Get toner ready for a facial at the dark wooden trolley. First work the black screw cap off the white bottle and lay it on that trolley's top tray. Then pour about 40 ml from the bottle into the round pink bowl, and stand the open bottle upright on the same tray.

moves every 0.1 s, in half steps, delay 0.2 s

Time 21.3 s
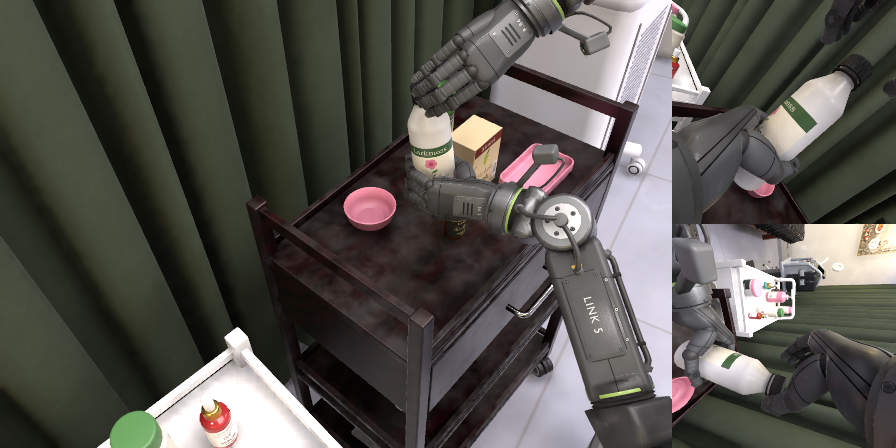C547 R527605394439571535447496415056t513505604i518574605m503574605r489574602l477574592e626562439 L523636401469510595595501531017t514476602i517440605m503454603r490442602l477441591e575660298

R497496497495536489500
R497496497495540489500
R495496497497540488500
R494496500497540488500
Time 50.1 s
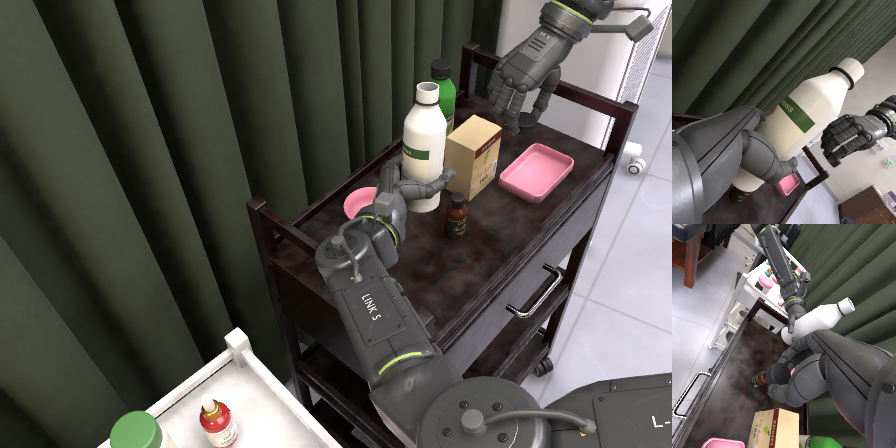C547 R558634409499600499412499452025t513521604i518559605m504557605r489552602l477554591e644568446 L528635395592504539540498408015t513475602i517439605m503456603r490442602l476442591e524614290

R512634499502506499500
R508630498
R505624496
R503612495
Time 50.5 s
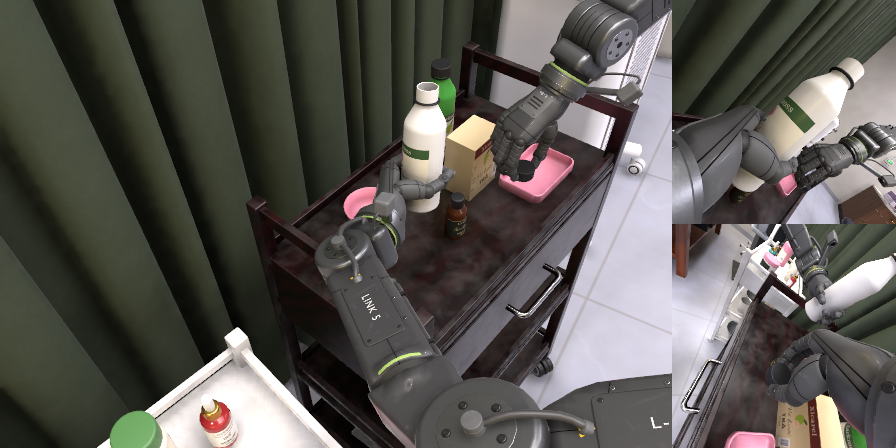C547 R560659409500600500410500456025t513521604i518559605m504557605r489552602l477554591e642580448 L528635395592504539540498408015t513475602i517439605m503456603r490442602l476442591e524614290

R501596498
R499576498
R501558498e482532495
R501538498
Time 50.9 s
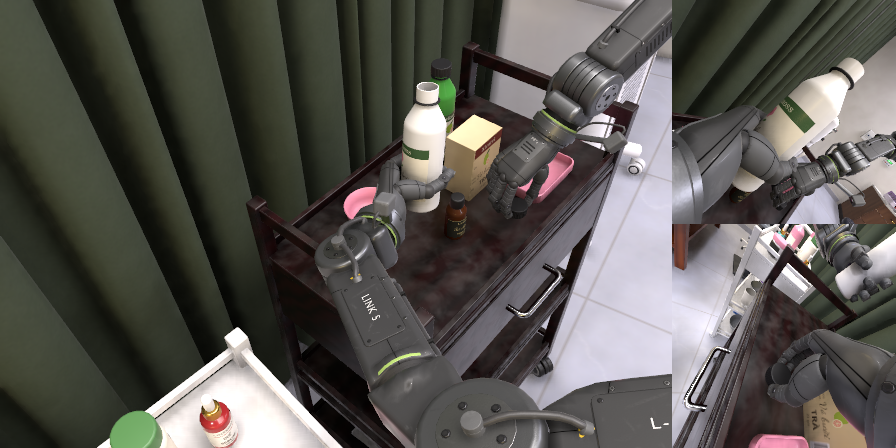C547 R560673409500600500410500456025t513521604i518559605m504557605r489552602l477554591e637589447 L528635395592504539540498408015t513475602i517439605m503456603r490442602l476442591e524614290

R501522498
R502512499
hold
Rt501508498i500495499m500497499
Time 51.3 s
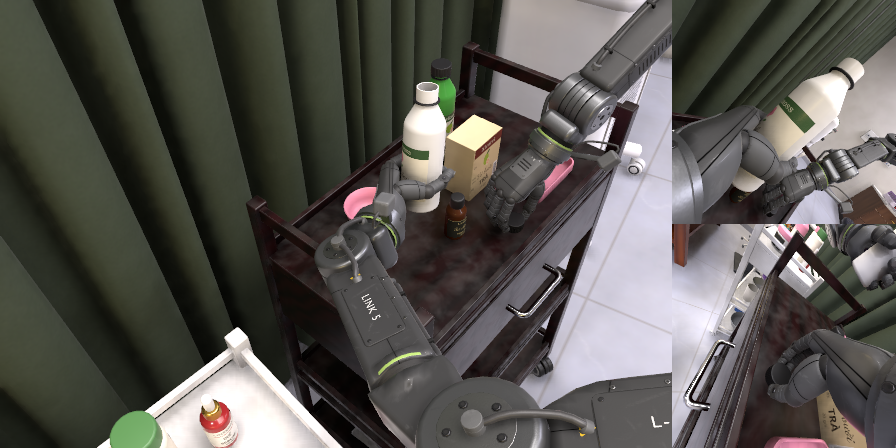C547 R560679409500600500410500456025t513521604i518559605m504557605r489552602l477554591e636592447 L528635395592504539540498408015t513475602i517439605m503456603r490442602l476442591e524614290

Rt500499500i500499500m500499500
Ri500501500m500501500r500501500l500501500
Rt500499500i500502500m500502500r500502500l500502500
Rt500499500i500503500m500503500r500503500l500503500
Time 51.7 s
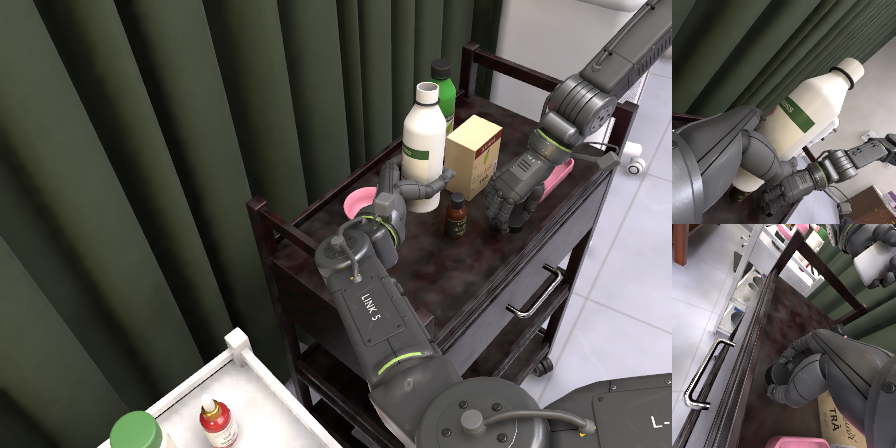C547 R560679409500600500410500456028t513518604i518560605m503558606r489553602l477555591e636592447 L528635395592504539540498408015t513475602i517439605m503456603r490442602l476442591e524614290

Rt500498500i500503500m500503500r500504500l500504500
Rt500492500i500508500m500509500r500511500l500513500
Rt500492500m500509500r500511500l500514500
Ri500504500r500511500l500510500
hold
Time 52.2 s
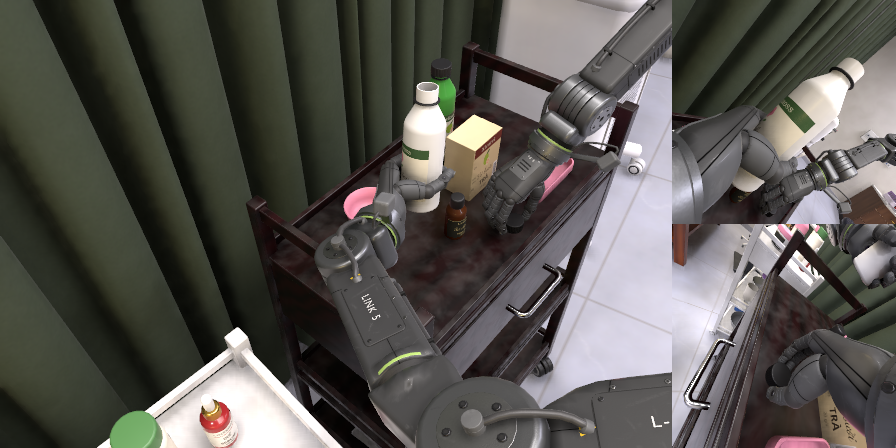C547 R560679409500600500410500456042t512512604i518567605m503566606r489563603l477567592e636592447 L528635395592504539540498408015t513475602i517439605m503456603r490442602l476442591e524614290

Rl500501500
hold
hold
hold
hold
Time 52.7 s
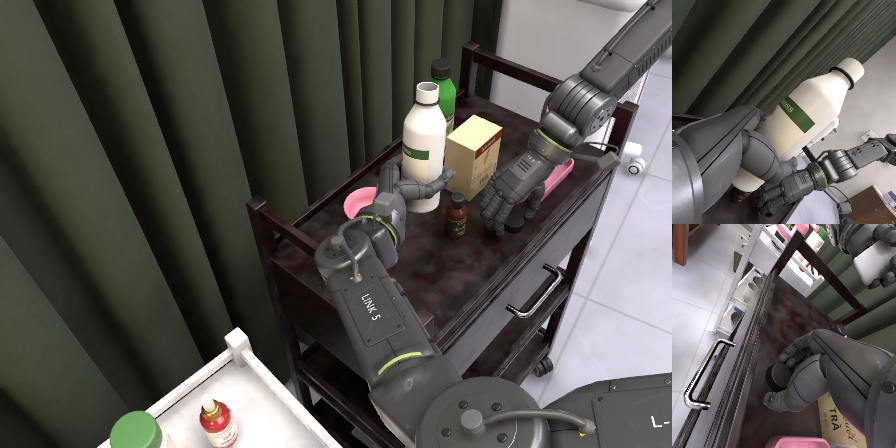C547 R560679409500600500410500456046t512510604i518568605m503569606r489569603l477571592e636592447 L528635395592504539540498408015t513475602i517439605m503456603r490442602l476442591e524614290

hold
R499498496
hold
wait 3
R501492498
